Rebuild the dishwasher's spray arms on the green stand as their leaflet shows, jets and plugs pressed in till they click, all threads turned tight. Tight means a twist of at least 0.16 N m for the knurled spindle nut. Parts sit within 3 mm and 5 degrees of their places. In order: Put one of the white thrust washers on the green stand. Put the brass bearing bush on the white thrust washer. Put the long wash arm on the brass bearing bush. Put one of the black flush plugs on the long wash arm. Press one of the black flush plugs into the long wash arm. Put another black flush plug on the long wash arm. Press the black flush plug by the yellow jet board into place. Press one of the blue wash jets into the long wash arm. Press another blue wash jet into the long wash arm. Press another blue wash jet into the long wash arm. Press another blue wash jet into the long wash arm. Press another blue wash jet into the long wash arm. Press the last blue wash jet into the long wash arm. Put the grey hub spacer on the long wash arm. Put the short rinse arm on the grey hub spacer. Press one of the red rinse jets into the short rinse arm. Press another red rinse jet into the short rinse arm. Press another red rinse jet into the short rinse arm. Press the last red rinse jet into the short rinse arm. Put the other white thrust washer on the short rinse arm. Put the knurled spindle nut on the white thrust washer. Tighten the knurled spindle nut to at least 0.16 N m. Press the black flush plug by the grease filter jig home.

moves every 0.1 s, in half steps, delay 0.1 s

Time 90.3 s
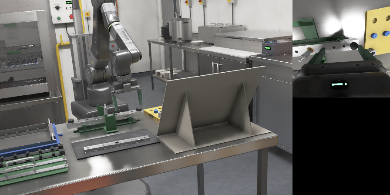C515 R473614631506600502594494532102e449487689

R544502517497500507460
R535500513497500505500
R518498507498500502500
R505500503
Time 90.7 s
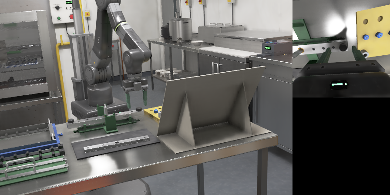C515 R483615634500600500595500533069e455488691

R498508502
R498516502
R498518500
R498518500
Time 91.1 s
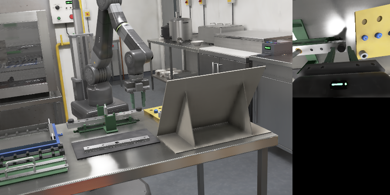C515 R483616635500600500595500533040e456489690

hold
R500502502
hold
R498500502500500500460
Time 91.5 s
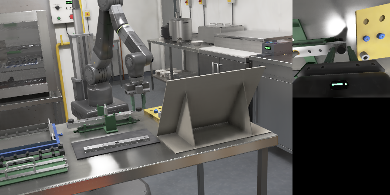C515 R483619635500600500595500533040e457490688

hold
hold
hold
hold
hold
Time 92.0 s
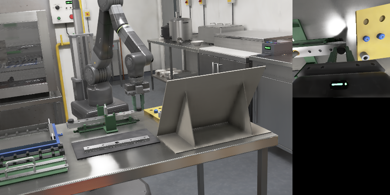C515 R483619635500600500595500533026e457490688

hold
hold
R500494500
R500490500
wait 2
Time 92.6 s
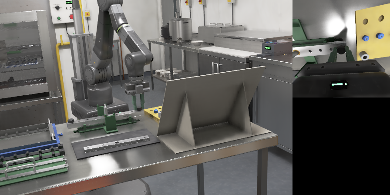C515 R483618634500600500595500532026e457489689

R498498502
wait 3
R500494500
R500492500
R498494502
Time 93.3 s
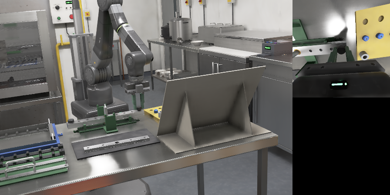C515 R483617634500600500595500533026e456489689

hold
hold
hold
R498488500
